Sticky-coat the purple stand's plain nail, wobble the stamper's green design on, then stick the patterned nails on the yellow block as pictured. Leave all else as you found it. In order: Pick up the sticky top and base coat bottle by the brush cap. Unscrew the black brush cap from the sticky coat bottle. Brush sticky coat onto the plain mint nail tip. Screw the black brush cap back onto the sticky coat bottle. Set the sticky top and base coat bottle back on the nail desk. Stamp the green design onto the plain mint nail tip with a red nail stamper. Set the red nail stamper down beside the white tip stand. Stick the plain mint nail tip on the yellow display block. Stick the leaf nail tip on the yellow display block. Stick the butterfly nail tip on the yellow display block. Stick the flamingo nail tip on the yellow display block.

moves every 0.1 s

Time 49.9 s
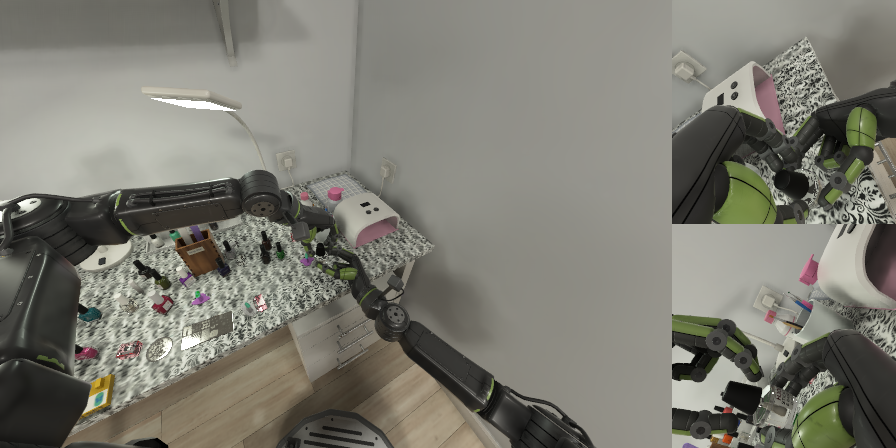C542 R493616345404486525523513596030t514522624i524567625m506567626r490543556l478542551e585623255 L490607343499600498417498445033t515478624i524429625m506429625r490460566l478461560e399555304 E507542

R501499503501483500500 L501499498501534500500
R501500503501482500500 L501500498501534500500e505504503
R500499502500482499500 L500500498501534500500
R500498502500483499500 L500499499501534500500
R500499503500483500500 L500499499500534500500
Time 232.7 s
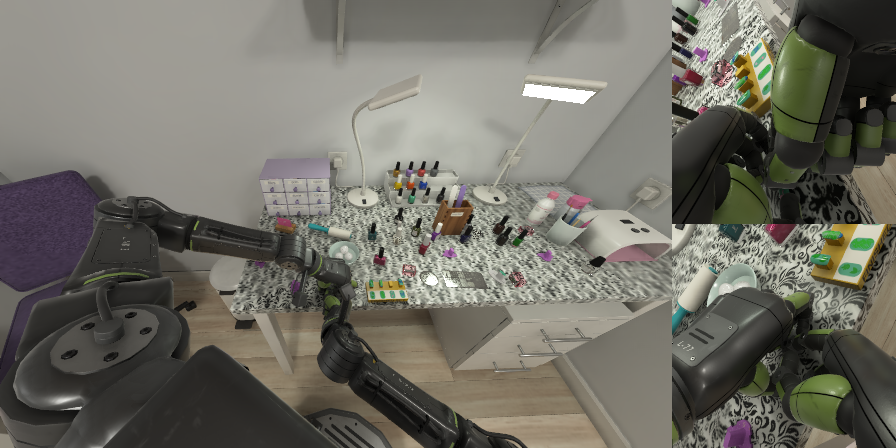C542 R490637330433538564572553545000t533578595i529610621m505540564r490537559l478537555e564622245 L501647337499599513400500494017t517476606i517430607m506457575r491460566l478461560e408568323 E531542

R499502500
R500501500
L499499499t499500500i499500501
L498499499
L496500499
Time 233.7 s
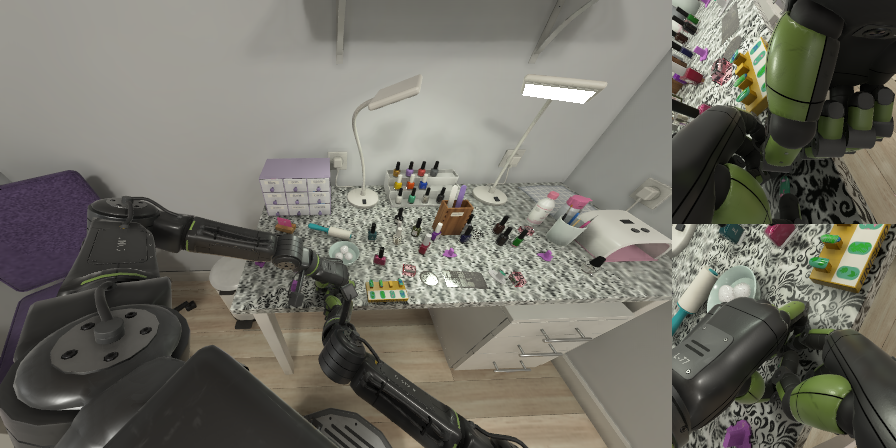C542 R491636329433538564572553545000t533578595i528610621m505540564r490537559l478537555e564622245 L499647336499599513400500494017t517476606i517430608m506457575r491460566l478461560e407568322 E531542

R516490484i501500500 Li500501500
R519488482
R512492488
R504497496
hold
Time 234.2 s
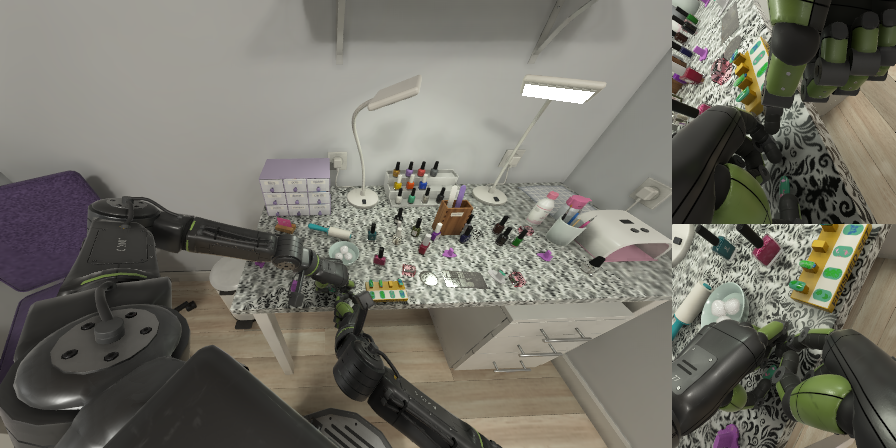C542 R497633323433538564572553545000t533578595i529610621m505540564r490537559l478537555e570623240 L499647337499599513400500494017t517476606i517431608m506457575r491460566l478461560e407568322 E531542

hold
hold
hold
R489504505
R479509511
R479509511e481498511
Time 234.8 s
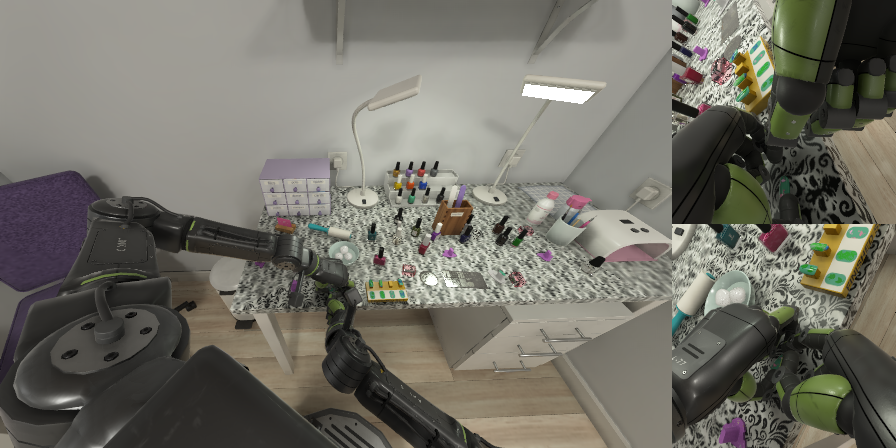C542 R492635326433538564572553545000t533578595i529610621m505540564r490537559l478537555e565624242 L499647337499599513400500494017t517476606i517431608m506457575r490460566l478461560e407568322 E531542

R486506510
R493503507
R497503503
R499502501
R500502499
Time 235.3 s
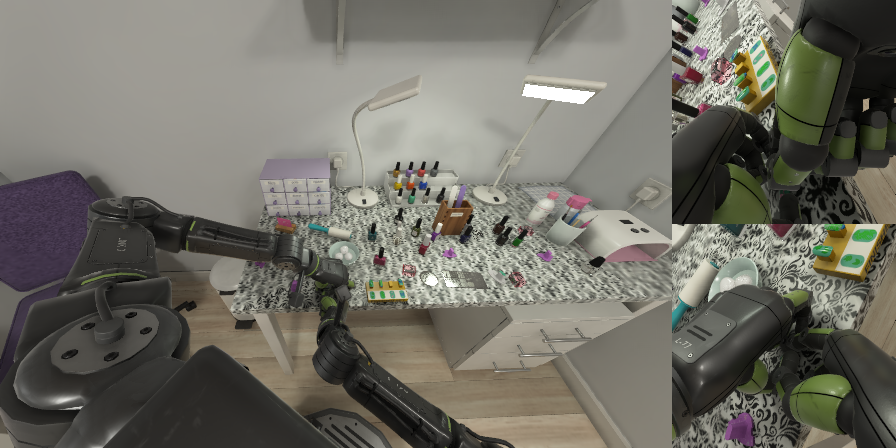C542 R488638329433538564572553545000t533578595i529610621m505540564r490537559l478537555e561623244 L499647337499599513400500494017t517476606i517431608m506457575r491460566l478461560e407568322 E531542

R500502499
R501502499499500500500
hold
Ri498501500 Lt501500500
Ri497501500
Li500499501
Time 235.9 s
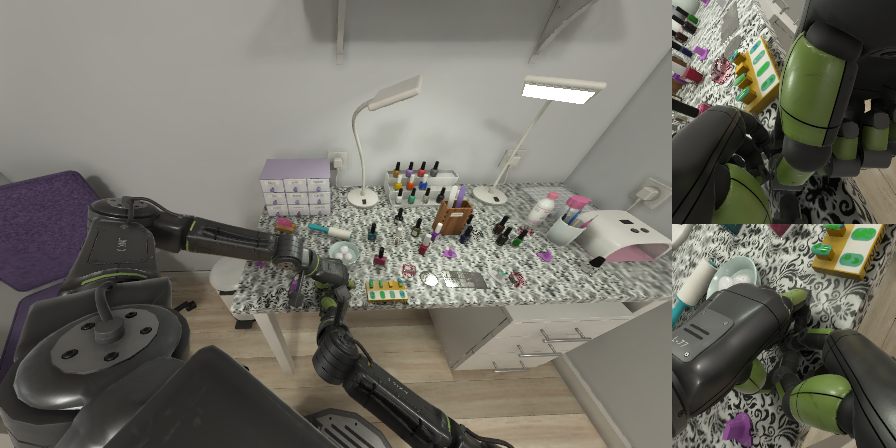C542 R488638329433539564573552545000t533578595i530609622m505540564r490537559l478537555e561623244 L499647337499599513400500494017t517476607i517431608m506457575r490460566l478461560e407568322 E531542

hold
Ri497501500
Ri496501500
hold
L500499499t499505500i498493500
Lt498507500i498491500
Ri496502499 L499499499t499506500i498491500
L498499499t500502500
L498499499
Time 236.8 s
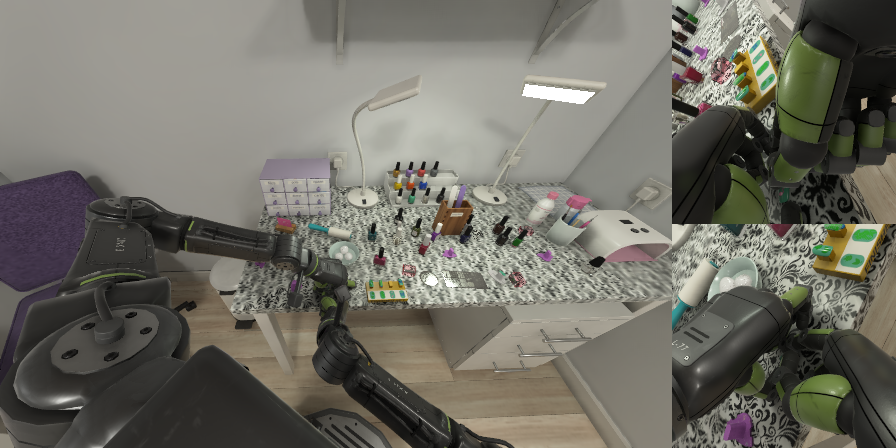C542 R488638330433538564573552545000t533578595i529610621m505540564r490537559l478537555e561623244 L498647336499599513400500494028t516482607i516422608m506457575r491460566l478461560e407568322 E531542

hold
Li500501500
Li500502500
R501502499499500501500
Li500502500
Li500502500
Li500502500
Li500502500
Ri496502500
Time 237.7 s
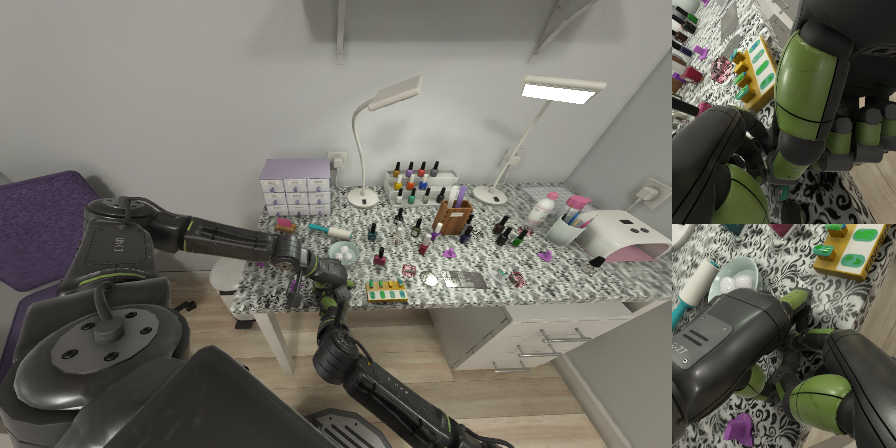C542 R488638330433538564572552545000t533578595i529610621m505540564r490537559l478537555e561623244 L498647336499599513400500494026t516482607i516425608m506457575r491460566l478461560e406568322 E531542

R501501498
R501500498498500501500
R501499498i496502499
R502497497i496501499
R506496494
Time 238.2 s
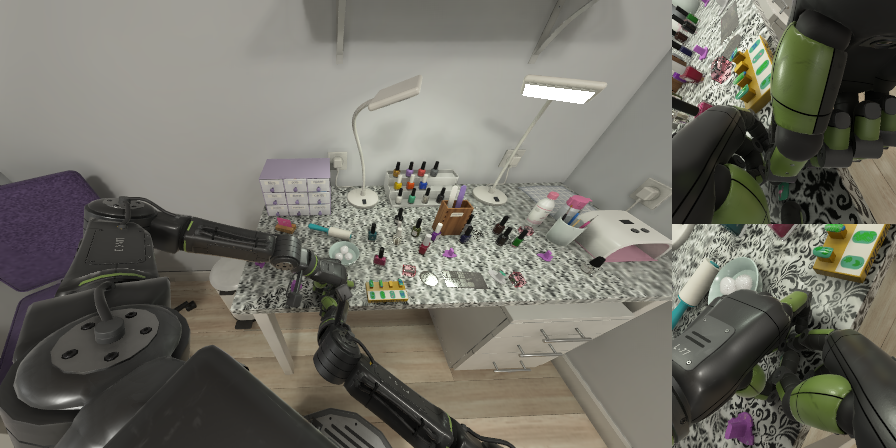C542 R488637329433539563572553545000t533578595i527611621m505540564r490537559l478537555e561623244 L498647336499599513400500494026t516482607i516425608m506457575r490460566l478461560e406568322 E531542

R511494489e513499499
R515492484e513504490 Li500499500
R520489481i502499500e508510477
R521487480i503499501
R519487481i503499501
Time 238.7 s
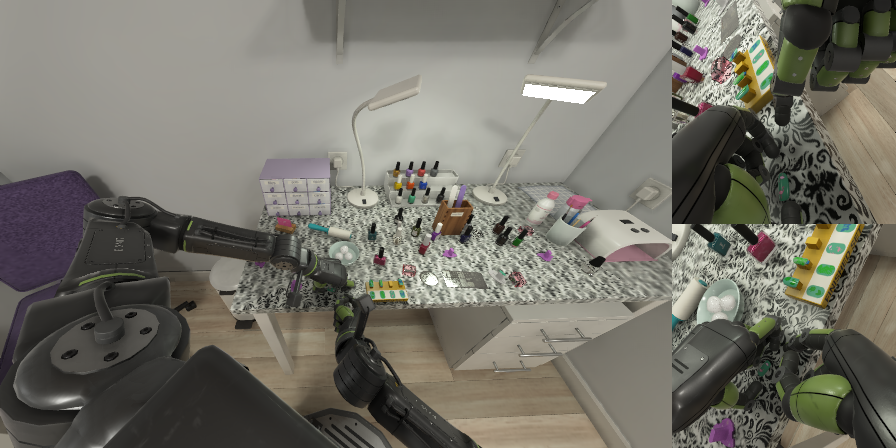C542 R498632320433539563572554544000t533578595i527611621m505540564r490537559l478537555e568625236 L498647336499599513400500494026t516482607i516424608m506457575r491460566l478461560e406567322 E531542

R512491489i502499500
hold
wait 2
R500499499
hold
hold
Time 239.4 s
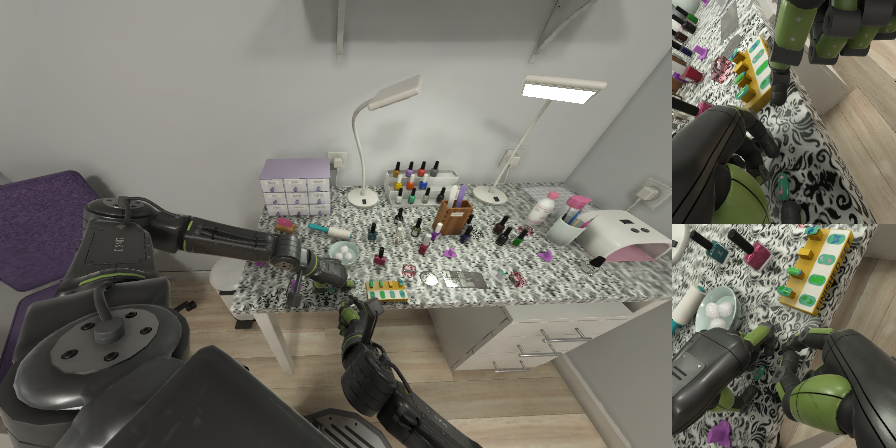C542 R500631318433539563572554544000t533578595i529610621m505540564r490537559l478537555e570626234 L498647336499599513400500494026t516482607i516424608m506457575r490460566l478461560e406567322 E531542

L500499500496505501500t501495500i501505500
L499498501492510501500
L500497502491512501500t500497500i500502500
L500497501491512501500t500499499i500501499m500500499r500500499l501500499
L500498501491512501500t500499500i500501500r499500500l501500500
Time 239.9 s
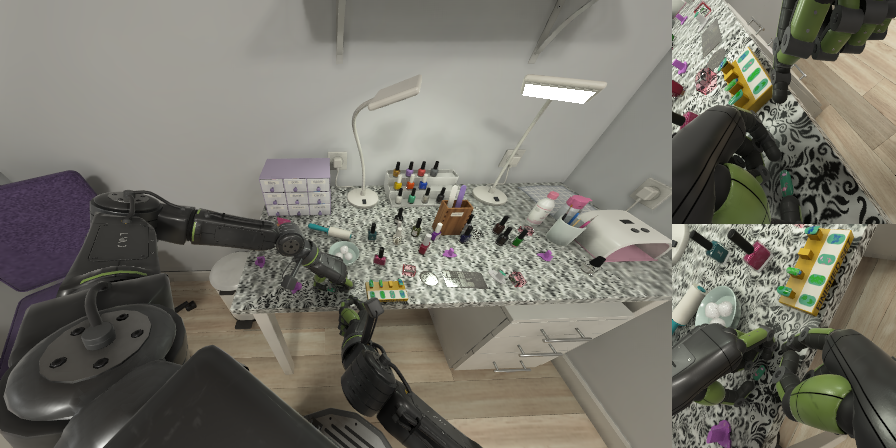C542 R500631318433539563572554544000t533578595i529610621m505540564r490537559l478537555e570626234 L497647337498600500401498510020t517477606i517428607m506457574r491460566l479461560e409566324 E531542

L500498501492512501500t500502500i500503500
L500500500494509500500t500499499i501505499m501500497r500499498l500499498
L501502499496505500500t500499500i500501500m501500500r500499500l500499500
Lt500499500i500499500m500500501r500500501l500500501
L500500499500500500500
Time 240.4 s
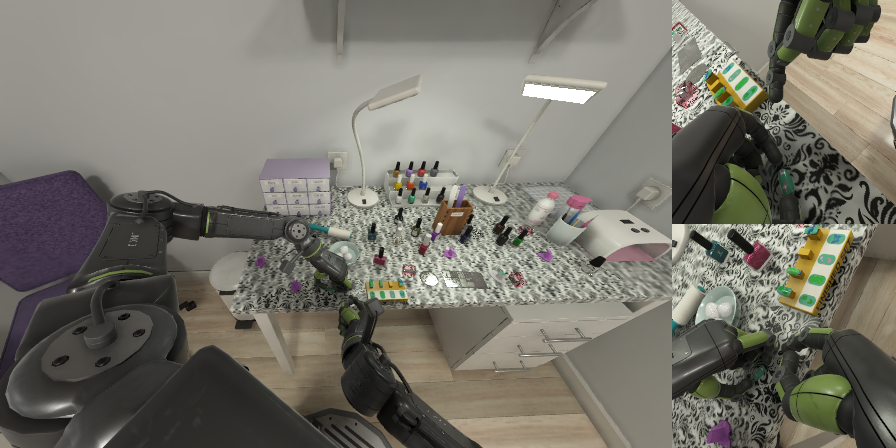C542 R500631318433539563572554544000t533578595i529610621m505540564r490537559l478537555e570626234 L497647337497599490403499524017t517477606i517432607m507457573r490459565l479460559e413568326 E531542

L500499499
Lt501495500i501504500
hold
Li500504500
Lt500498500i500504501
